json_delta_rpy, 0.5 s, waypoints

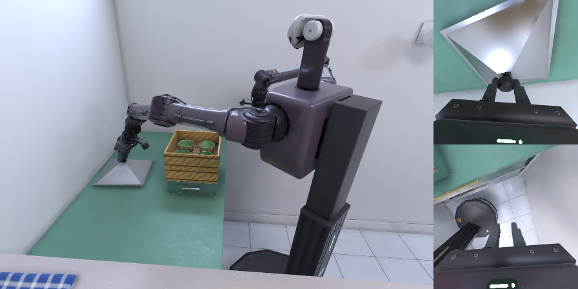R 413 -224 169, 1 0 -100, 49 -87 0, 24. L 720 399 91, 39 19 -90, -44 90 0, 33. Base. Camera -313 749 715, 64 -61 -47, -67 -74 3

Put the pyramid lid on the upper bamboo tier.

{"right": {"position": {"x": -0.1, "y": 0.0, "z": 0.1}}, "left": {"position": {"x": -0.8, "y": 0.8, "z": 1.8}, "rotation": {"roll": 0.0, "pitch": -0.1, "yaw": 0.1}, "grip": 0.21}, "base": {"forward": 0.1, "left": -0.2, "turn_left": 0.0}}
